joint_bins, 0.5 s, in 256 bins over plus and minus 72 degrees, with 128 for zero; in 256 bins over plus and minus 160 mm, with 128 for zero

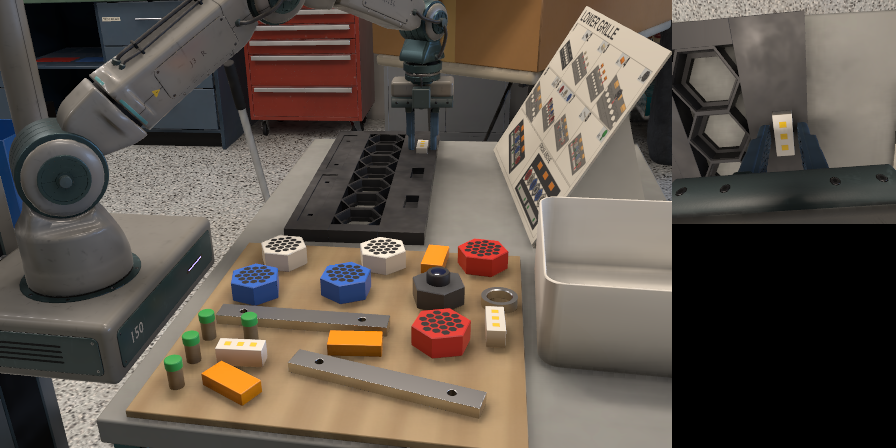R joints -39 52 19 63 -16 68 -35, 494 490 862, 0 0 -100, 100 4 0, 30. Torso joints 426. Camera 624 -800 1276, -21 89 -41, 98 21 -5

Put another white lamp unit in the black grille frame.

138 109 130 153 131 122 124 140 128
